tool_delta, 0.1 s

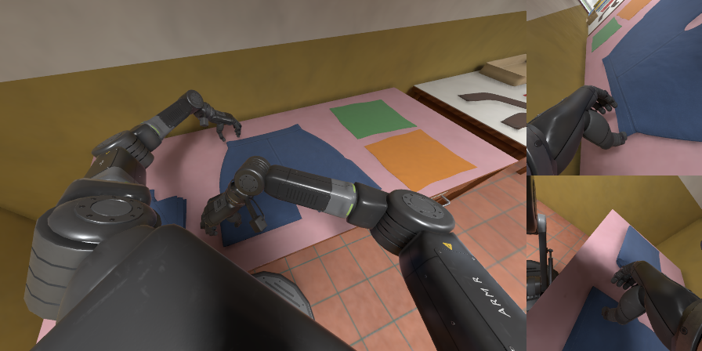R -115 504 193, 2 100 1, -96 2 -29, 52, tips 15 14 124, 21 80 126, 4 81 125, -12 81 122, -28 83 110. L -154 533 635, 7 100 3, -91 7 -40, 52, tips 15 -13 124, 21 -80 126, 4 -81 125, -12 -81 122, -28 -83 109. Base. Head 32 52. Camera 1410, -1 79 61, 100 1 0

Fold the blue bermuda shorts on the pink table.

R499504531501499499499t500500500i500500500m500501500r500500500 L500501517500500500501t500500500i500500500m500499500r500500500l500499500 B500500500 E500500
